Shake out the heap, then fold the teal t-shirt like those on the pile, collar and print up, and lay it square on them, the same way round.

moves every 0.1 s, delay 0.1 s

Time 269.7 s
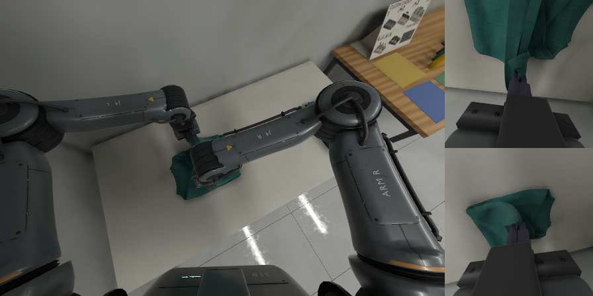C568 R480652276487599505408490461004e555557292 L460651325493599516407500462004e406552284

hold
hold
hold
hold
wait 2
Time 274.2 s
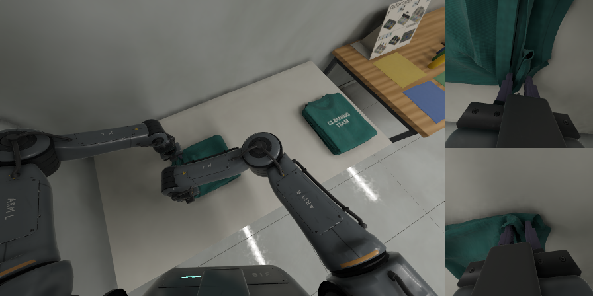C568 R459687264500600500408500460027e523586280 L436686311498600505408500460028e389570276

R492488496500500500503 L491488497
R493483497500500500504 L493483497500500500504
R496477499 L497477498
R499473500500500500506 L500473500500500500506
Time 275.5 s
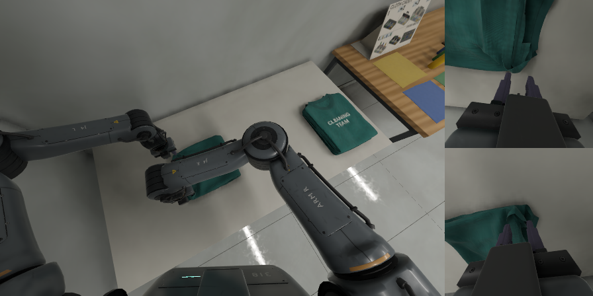C568 R456670263500600500408500460033e522576282 L433669310498600505408500460034e383560272

hold
R507497504500500500503 L507497504500500500503
R516493508500500500507e515489509 L516494508500500500507
R527489514e522481513 L527490514
R533488517500500499511e527474514 L534489516500500500511
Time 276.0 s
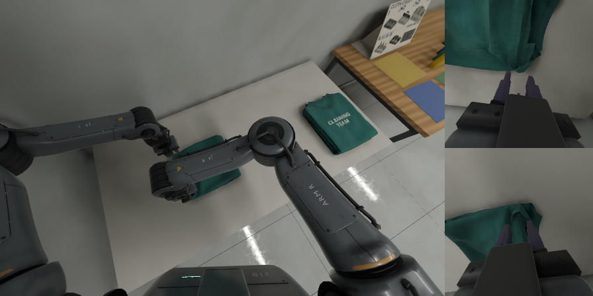C568 R461668265500600500408500460040e525574284 L438667312498600505408500461041e386560274

R536489517e531478513 L537490517
R537491518500500500505e537486512 L538492518500500500505
R537494518e539492510 L537495518
R537497518500500500504e536493507 L538497517500500500504
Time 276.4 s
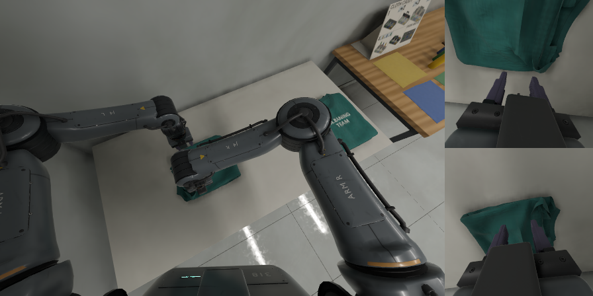C568 R477663272500600500408500460050e539565290 L454663320498600505408500460050e399558282

R536500519 L538500517
R536503519500500500504 L538502518500499500503
R537505519 L537505517
R537506519500500499503 L537506517500500500504
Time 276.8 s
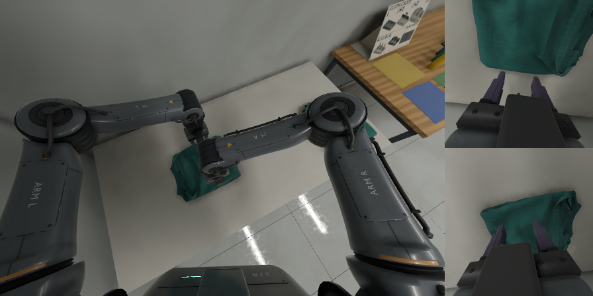C568 R493665280500600500408500460058e556564292 L471665327498600504409500460057e416561288

R535508519 L537509518
R534510519500500500503 L536511517501500500503
R532512517 L533512515
R527512514 L529512512
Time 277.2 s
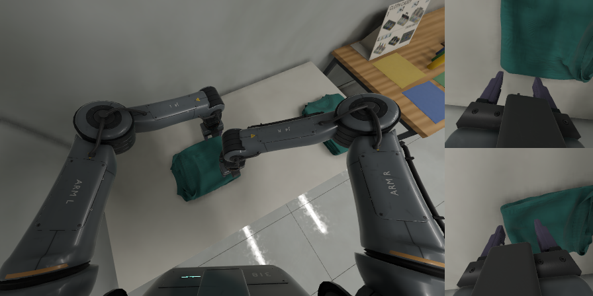C568 R509668289500600500408500460064e571564291 L487669335498600505408500460064e435566290

R520510511 L520509510
R513507508 L513506506
R506503504 L506503504
hold
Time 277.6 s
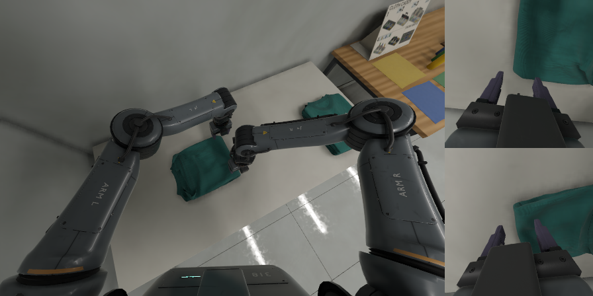C568 R517672293500600500408500460064e579566289 L495672338498600505408500460064e449571288

hold
hold
hold
R499500499 L499500499 B501499500
R497500499 L497500498 B501497500
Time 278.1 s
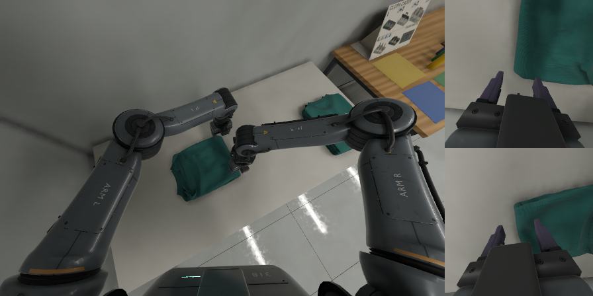C568 R517672293500600500408500460064e580566289 L496673338498600505408500460064e450572288

R496500499 L496500499 B502496500
R495500497 L495500497 B502494500
R493500496 L493500496 B503493500
R492500496 L492500496 B504492500
